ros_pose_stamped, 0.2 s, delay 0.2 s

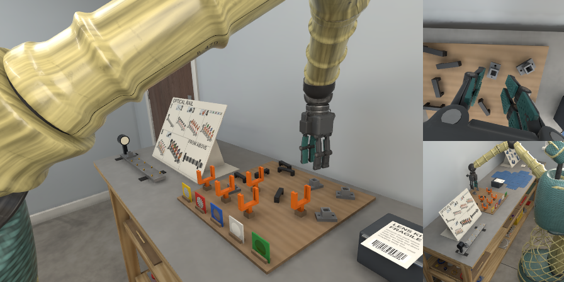R 793 -490 963, -2 1 -100, -65 -76 0, 45. Base. Camera -7 -617 1284, 81 50 -30, 50 -86 -8
pose: {position: {x: 0.7929, y: -0.4901, z: 0.9631}, orientation: {x: -0.937, y: 0.348, z: 0.009, w: 0.002}}
gripper: {position: 0.0445}
base: {forward: 0.0000, left: 0.0000, turn_left: 0.000}

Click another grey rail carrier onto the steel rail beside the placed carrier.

pose: {position: {x: 0.7954, y: -0.4926, z: 0.9359}, orientation: {x: -0.934, y: 0.357, z: 0.007, w: 0.001}}
base: {forward: -0.0001, left: 0.0000, turn_left: 0.000}
